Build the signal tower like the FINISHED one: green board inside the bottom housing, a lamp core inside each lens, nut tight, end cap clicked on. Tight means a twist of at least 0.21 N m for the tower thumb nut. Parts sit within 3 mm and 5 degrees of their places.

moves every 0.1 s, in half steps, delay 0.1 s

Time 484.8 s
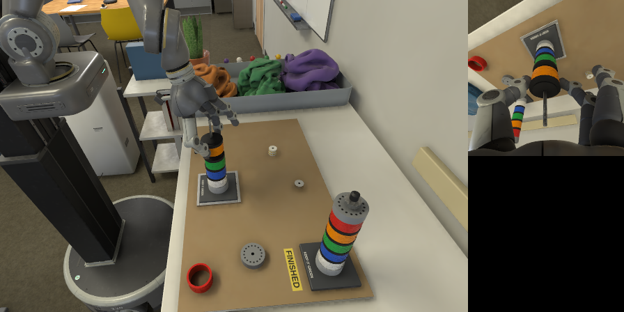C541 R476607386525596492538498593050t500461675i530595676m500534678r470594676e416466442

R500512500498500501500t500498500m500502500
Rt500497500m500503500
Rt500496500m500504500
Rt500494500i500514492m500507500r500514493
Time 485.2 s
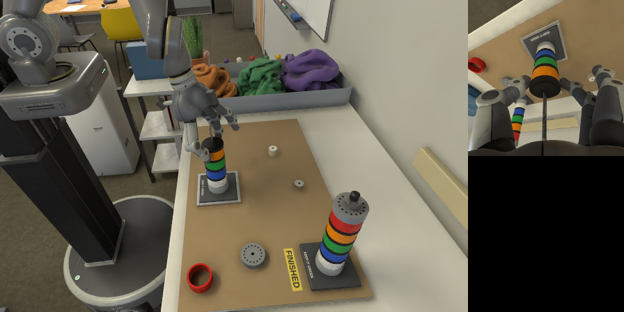C541 R476609386525596491538499593055t500458676i530595676m500536678r470594676e417467442

Rt500496500i500519489r500520489
Rt500498500i500520488
R495498504i500518488r500518488
R480490509i500512491
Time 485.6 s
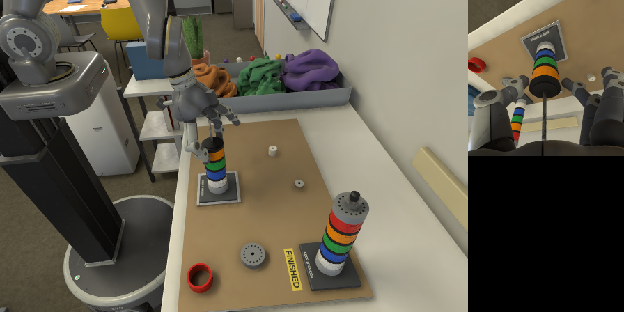C541 R476609386525596491538499593065t500455676i530613666m500542678r470612666e417467442

R464484518i500508493r500509493
R453490543500498500500i500504496r500504496
R458502569t500505500m500495500e456478525
R486516585t500512500m500488500e480496542
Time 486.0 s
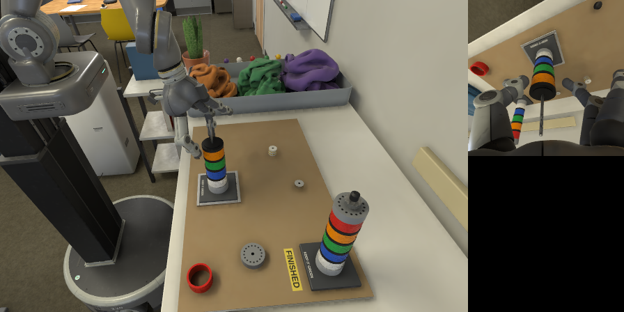C541 R467607393525596491537499593065t500455676i530623658m500543678r470622660e407461444

R519526589t500512500
R551532576499498503500t500502500m500498500
R573534560t500506499i500497503m500491498r500503498
R585536546500498500500t500502500i500501500m500498500r500505496
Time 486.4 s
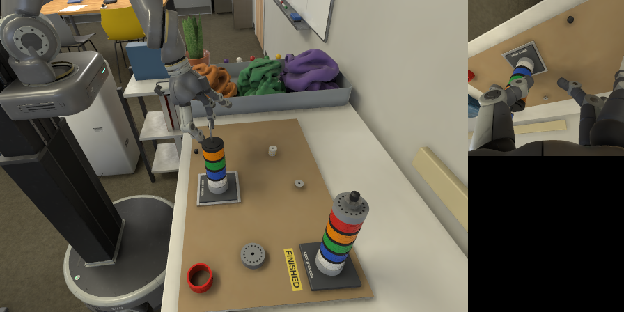C541 R474612411524597491536500593047t500463676i530624657m500534678r470620661e413467456

R588538536502496499500t500508499i500497503m500489498r500502498e561556539
R590540529t500503500i500501499m500500501r500503497
R590540525t500504499i500499501m500494499r500501499
R593540520499498498500t500500501i500502498m500504501r500505496
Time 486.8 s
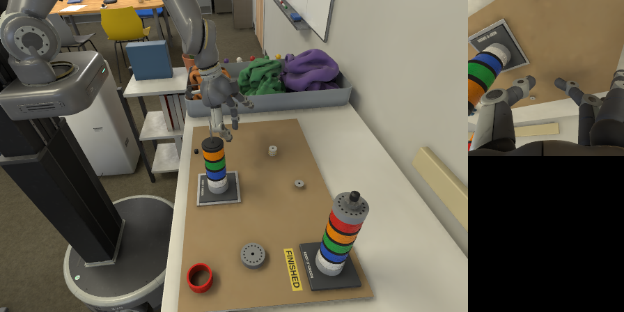C541 R493621419524597491535500594035t500468675i530623659m500527677r470621660e426481465

R594542517e553572520
R591542514t500499501r500503497e552574516
R586538511e547570508
R568528507499498498500e536554501
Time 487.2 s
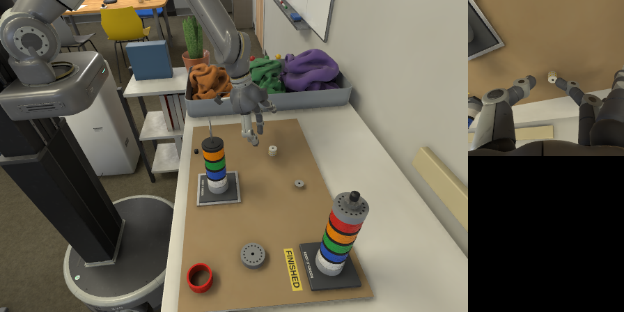C541 R513631424524597491534501594038t500468676i530624657m500530678r470625657e438498469

R545518502e524536496
R523508499e513516494
Re504502494
hold
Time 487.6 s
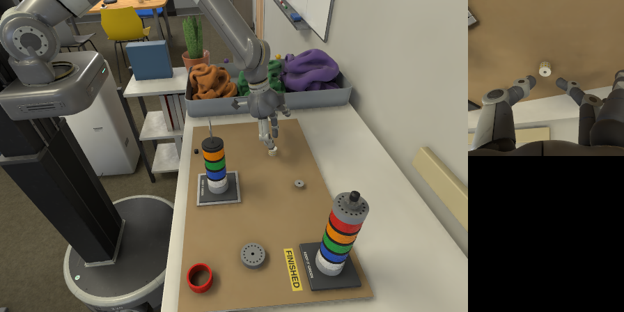C541 R521635425524597491533501594039t500468676i530625657m500530678r470625657e441503470

R500498500
hold
hold
R499502498
R499516498
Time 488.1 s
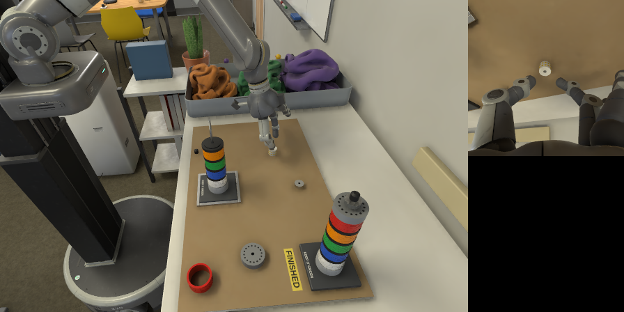C541 R522635424525597491533500594039t500468676i530625657m500530678r470625657e441503469

R500530500
R500534500
R500532500t500503500m500497500
R499526498t500504499i500499501m500496499r500499501e509518497
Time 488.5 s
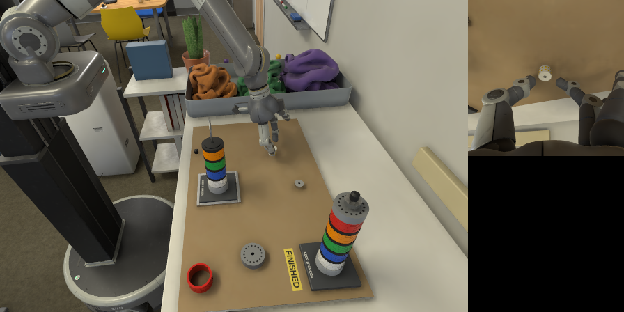C541 R522641424524597491533501594039t500468676i530625657m500530678r470625657e443507468

R500520500t500503500i500501500m500497500r500501500e508514497
Rt500504499i500499501m500495499r500499501e504506499
R500504500t500509498i500494505m500488497r500494505
Rt500502500i500499501m500498500r500499501
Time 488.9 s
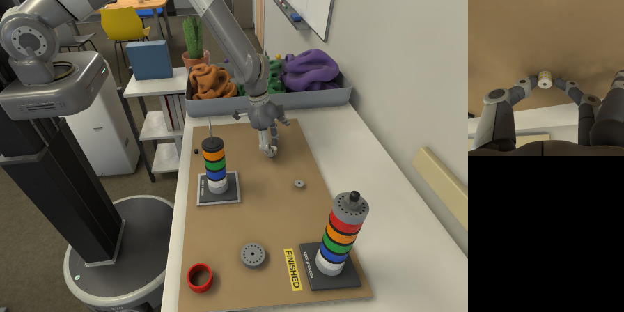C541 R522644424525597491533500594030t500472676i530624658m500525677r470624658e444509468

Rt500502500i500503497m500500501
Ri500506495m500500501
Rt500507498i500501499m500490497r500500499
Rt500512497i500496503m500482494r500494505
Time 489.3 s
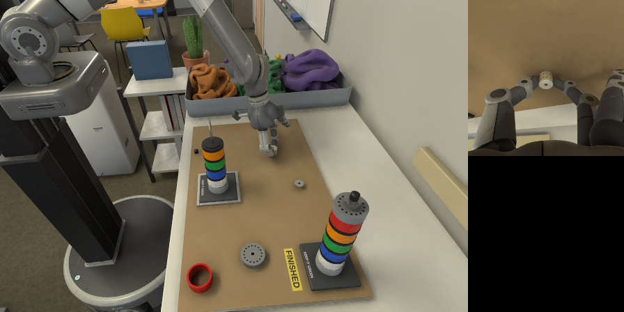C541 R522645424525597491533500594026t500474675i530622660m500523677r470623659e444509468

Rt500513496i500491507m500482493r500492506
Ri500491507m500482494r500492506
Rt500512496i500494504r500492506
Rr500492505
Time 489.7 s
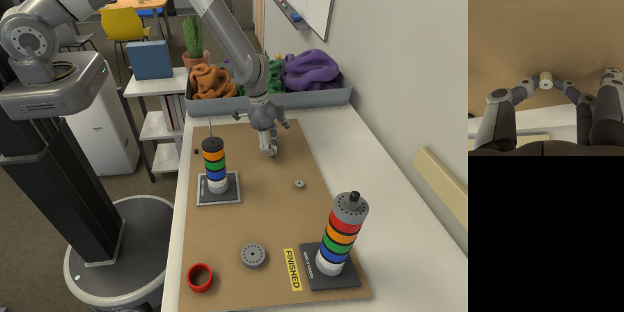C541 R522645424525597491533500594021t500477675i530611668m500521677r470616664e444509468

Ri500499500m500482493r500492505
R500496500r500492505
R500480500r500492505
R496462499i500505497r500492505
